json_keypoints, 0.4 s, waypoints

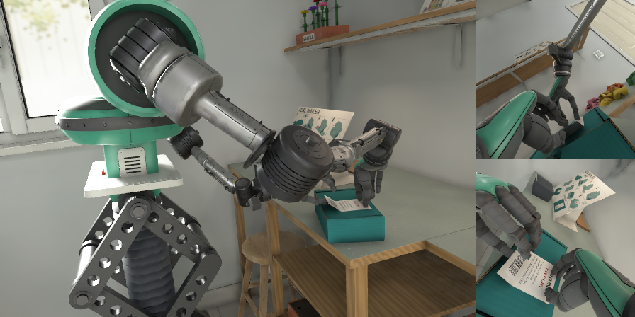R 537 -107 79, 1 1 -100, 42 91 1, 27, tips 16 27 123, 21 68 125, 4 70 124, -13 73 122, -28 75 110. L 449 -69 101, 78 -33 -53, -48 21 -85, 28, tips 15 -25 124, 21 -68 125, 4 -68 125, -12 -69 122, -28 -71 109. Base. Camera -34 -827 422, 30 93 -23, 94 -33 -9
{"right": {"points": [535.7, -108.1, 199.4, 526.7, -128.4, 79.2, 546.5, -86.3, 79.6], "thumb": [16.3, 27.2, 123.3], "index": [20.9, 67.6, 124.7], "middle": [4.2, 69.9, 124.4], "ring": [-12.9, 72.8, 121.8], "little": [-27.8, 75.2, 109.6]}, "left": {"points": [355.1, -29.4, 163.9, 437.3, -64.3, 80.2, 460.7, -74.3, 121.3], "thumb": [14.8, -24.7, 124.2], "index": [21.1, -68.0, 125.1], "middle": [4.0, -68.1, 125.2], "ring": [-12.5, -68.6, 121.7], "little": [-27.8, -70.8, 108.9]}, "base": [0.0, 0.0, 0.000]}

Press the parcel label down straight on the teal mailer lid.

{"right": {"points": [536.2, -108.0, 192.4, 523.8, -135.4, 72.1, 550.5, -78.3, 72.8], "thumb": [13.7, 14.5, 125.2], "index": [20.9, 72.5, 125.3], "middle": [3.7, 72.4, 125.1], "ring": [-12.9, 72.7, 121.8], "little": [-27.9, 75.0, 109.6]}, "left": {"points": [357.7, -28.1, 162.0, 439.9, -63.1, 78.4, 463.1, -73.0, 119.1], "thumb": [15.1, -24.4, 124.4], "index": [21.1, -67.7, 125.0], "middle": [4.0, -68.2, 125.1], "ring": [-12.4, -68.7, 121.6], "little": [-27.8, -70.2, 109.4]}, "base": [0.1, -0.1, 0.000]}
